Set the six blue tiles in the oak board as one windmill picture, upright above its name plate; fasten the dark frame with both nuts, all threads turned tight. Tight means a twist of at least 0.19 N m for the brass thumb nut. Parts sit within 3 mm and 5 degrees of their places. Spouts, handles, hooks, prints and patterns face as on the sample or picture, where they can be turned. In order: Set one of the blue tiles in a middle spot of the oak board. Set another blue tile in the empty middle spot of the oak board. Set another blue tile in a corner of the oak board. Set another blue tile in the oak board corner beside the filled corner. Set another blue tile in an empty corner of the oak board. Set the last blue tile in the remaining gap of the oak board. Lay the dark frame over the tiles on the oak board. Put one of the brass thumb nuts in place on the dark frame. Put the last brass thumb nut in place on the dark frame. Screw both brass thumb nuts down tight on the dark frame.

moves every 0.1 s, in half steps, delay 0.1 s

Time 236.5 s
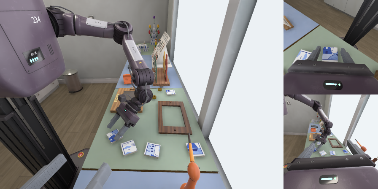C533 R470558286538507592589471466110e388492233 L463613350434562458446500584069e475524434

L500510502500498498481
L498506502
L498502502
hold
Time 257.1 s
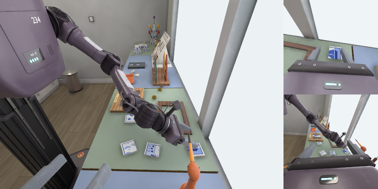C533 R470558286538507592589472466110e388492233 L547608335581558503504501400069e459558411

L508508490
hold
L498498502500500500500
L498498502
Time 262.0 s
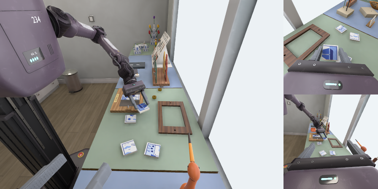C533 R470558286538507592589471466110e388492233 L495602383537557427411501455056e426532486

L434500563498536500500
L434502561500538500500
L438506560500538500500
L440514560500536502500
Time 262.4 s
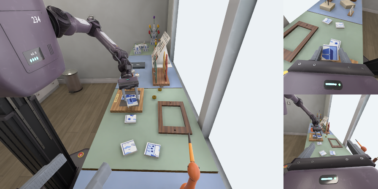C533 R470558286538507592589471466110e388492233 L481602396516557419402501482056e419522491

L450524550500532500500
L462528538500528500500
L476524523500518500500
L490514510500508500500
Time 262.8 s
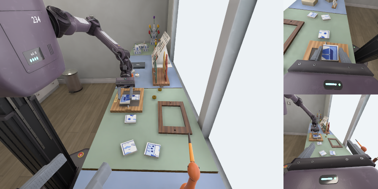C533 R470558286538507592589471466110e388492233 L472607406497557418400500504056e418520491

L494506503
hold
L498500500
hold
hold
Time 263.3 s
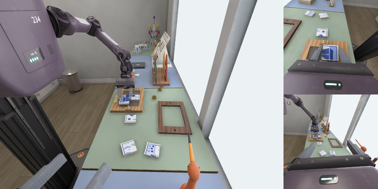C533 R470558286538507592589471466110e388492233 L471609407495557418400500506056e419521491

hold
L500498500
hold
L500500500
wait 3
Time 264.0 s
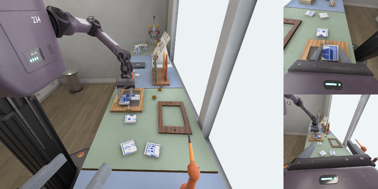C533 R470558286538507592589471466110e388492233 L471609407495557418400500506056e419521491

hold
L498498500
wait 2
L496500501
L494504499
L494506499
L496508501
L501508504
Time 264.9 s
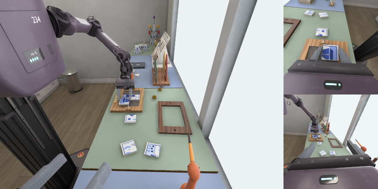C533 R470558286538507592589471466110e388492233 L470610407495557418400500506056e419522491

L501506506
L501504504
L498506500
L496506499
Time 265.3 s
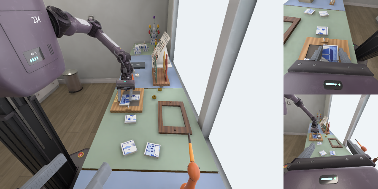C533 R470558286538507592589471466110e388492233 L471612407495557418400500506056e419522491

L496504499
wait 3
L498498500500500500510
L498498500500500500505
hold
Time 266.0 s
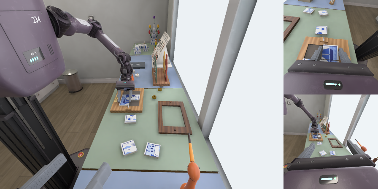C533 R470558286538507592589471466110e388492233 L470613407495557418400500506056e420523490

hold
hold
hold
hold
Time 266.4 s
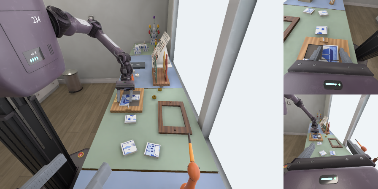C533 R470558286538507592589471466110e388492233 L470613407495557418400500506061e420523490

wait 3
L498492502
L498484500500500500508
L501474494
L503466485504500499500
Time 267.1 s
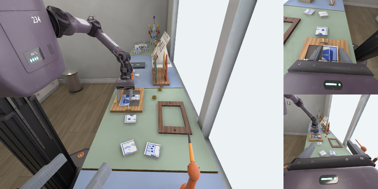C533 R470558286538507592589471466110e388492233 L470611407495557418400500506061e419522491

L509472470508498501500
L515484448512496500500
L520492431514496499500
L522498423516496499500
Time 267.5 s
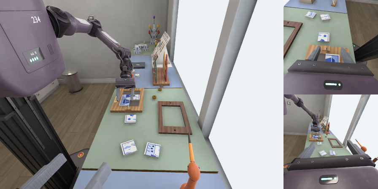C533 R470558286538507592589471466110e388492233 L473606398497563422400500504069e420522490

L524502420516496499500
L525506424516496499500
L521512437514498499500
L514518453512498500500
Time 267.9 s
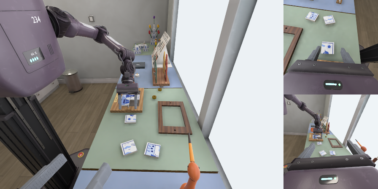C533 R470558286538507592589472466110e388492233 L479607381499572430400500501069e431532484

L507516472508498499500
L502510489
L500504498
L498500500500500500500
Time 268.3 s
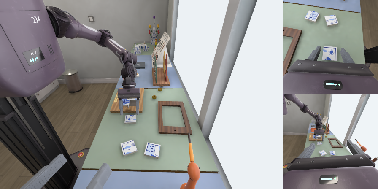C533 R470558286538507592589471466110e388492233 L481610375500575434400500500069e438537479

hold
L498500502
hold
hold
L496498503
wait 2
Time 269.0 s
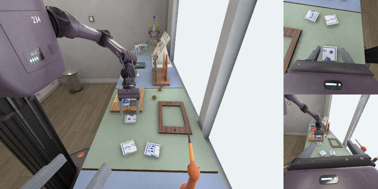C533 R470558286538507592589471466110e388492233 L480610375500575434400500500069e438537479

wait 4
L498504502
L501510504
L501518504
L501524504500498500500
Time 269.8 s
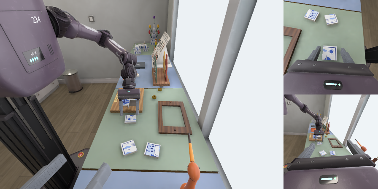C533 R470558286538507592589471466110e388492233 L481611375500575434400500501069e438537479

L499520504
L498512502500500500480
hold
L498502500
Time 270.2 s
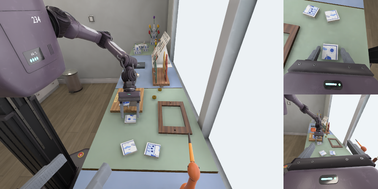C533 R470558286538507592589471466110e388492233 L481616376500575434400500500069e438539478

hold
hold
hold
hold
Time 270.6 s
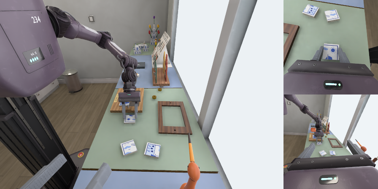C533 R470558286538507592589471466110e388492233 L481616376500575434400500500049e438539478

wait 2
L498492502500500500520
L498482502
L500470500
L498464500500500498500
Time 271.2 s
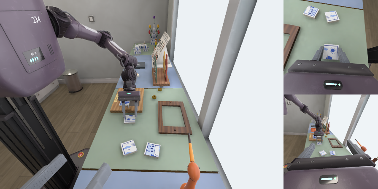C533 R470558286538507592589472466110e388492233 L481613376500575434400499500049e438538478

L496476501
L496490501
L498500500
L498506500
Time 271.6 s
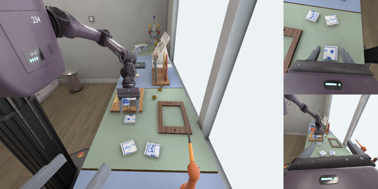C533 R470558286538507592589471466110e388492233 L481609376500575434400500500069e437536479

hold
hold
hold
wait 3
L496504503
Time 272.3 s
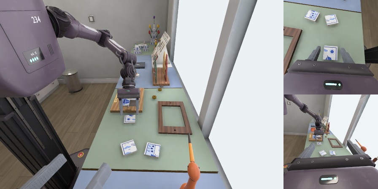C533 R470558286538507592589471466110e388492233 L480610375500575434400500500069e437537479

L496510503
L496518503
L496522501
L498520500
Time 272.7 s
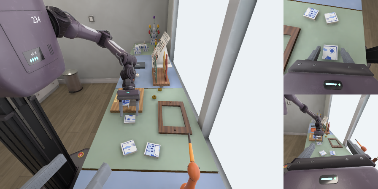C533 R470558286538507592589471466110e388492233 L480613376500575434400500500069e437538479

L498512502500500500480
L498506502
hold
L498500500
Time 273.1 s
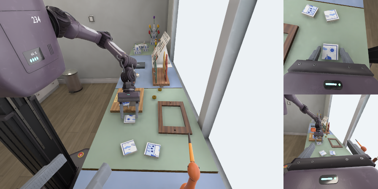C533 R470558286538507592589471466110e388492233 L480616376500575434400500500058e437539478

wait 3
L498500502
hold
hold
L498492502500500500520
L498482502
L498470500
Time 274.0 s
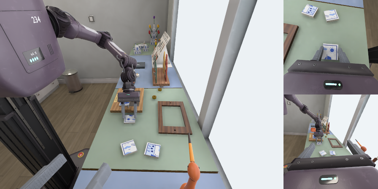C533 R470558286538507592589471466110e388492233 L480615376500575434400500500049e437539478

L498464500
L500474502
hold
L498502500
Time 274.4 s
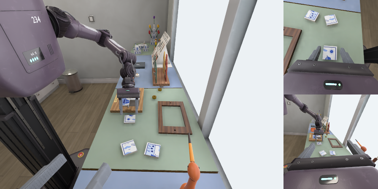C533 R470558286538507592589471466110e388492233 L480609376500576434400500500069e437537479

L498506500
hold
hold
hold
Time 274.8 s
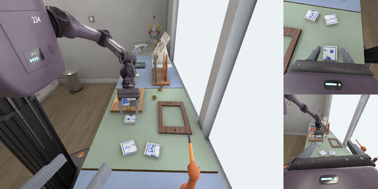C533 R470558286538507592589471466110e388492233 L480610376500575434400500500069e437537479

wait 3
L498504500
L498510500
L498518502
L498522502e506502497
L498518502
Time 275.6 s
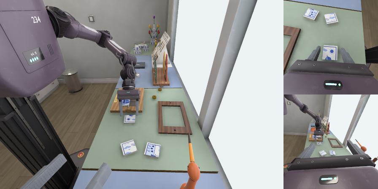C533 R470558286538507592589471466110e388492233 L480613375500575434400500500069e437538479

L500512502500500498480
L496508501
L496502501500500500500
L498500502
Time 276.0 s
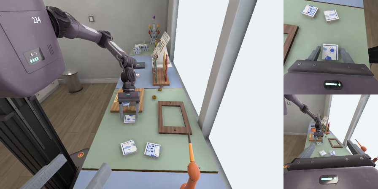C533 R470558286538507592589472466110e388492233 L480616375500575434400500500069e438538478

hold
hold
hold
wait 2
L498492500500500500520
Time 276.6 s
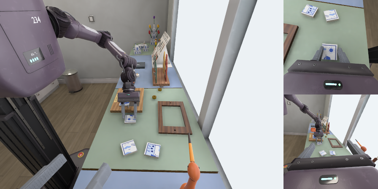C533 R470558286538507592589471466110e388492233 L480616376500575434400500500049e438538478

L498482500
L500470502
L500464502
L500474500
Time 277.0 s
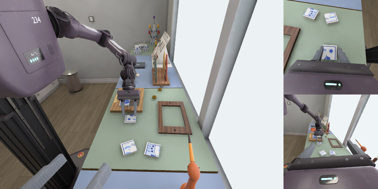C533 R470558286538507592589472466110e388492233 L480611376500576435400500500049e438537479

L500490500
L500502502
L500506502
hold
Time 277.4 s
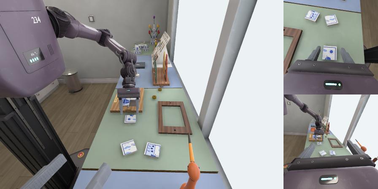C533 R470558286538507592589472466110e388492233 L481610376500576434400500500069e438536479

hold
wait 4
L498504502
L500512502
L500520500500498500500
